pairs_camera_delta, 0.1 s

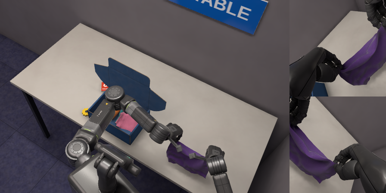R 305 304 1376, -3 56 83, 33 -77 54, 0, tips 17 50 120, 23 59 125, 4 56 124, -13 53 122, -27 55 110. L 147 220 1429, -1 57 82, -71 57 -41, 0, tips 16 -54 119, 23 -57 125, 3 -55 124, -13 -52 122, -27 -54 109. Base. Camera 2297, 4 -59 -81

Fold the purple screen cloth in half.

R: position x=+1 y=+7 z=+16 rotation rx=-0.7 ry=-0.1 rz=+0.0 thumb thumb_x=+2 thumb_y=+20 thumb_z=-11 index index_x=-3 index_y=-18 index_z=-7 middle middle_x=+0 middle_y=-6 middle_z=-3 ring ring_x=+0 ring_y=+0 ring_z=+0 little little_x=+0 little_y=+0 little_z=+0 | L: position x=+1 y=+7 z=+16 rotation rx=-0.7 ry=-0.9 rz=+0.0 thumb thumb_x=+3 thumb_y=-16 thumb_z=-9 index index_x=-3 index_y=+16 index_z=-7 middle middle_x=+1 middle_y=+6 middle_z=-3 ring ring_x=+0 ring_y=-1 ring_z=+0 little little_x=+0 little_y=+0 little_z=+0 | base forward=+0 left=+0 turn_left=+0.0
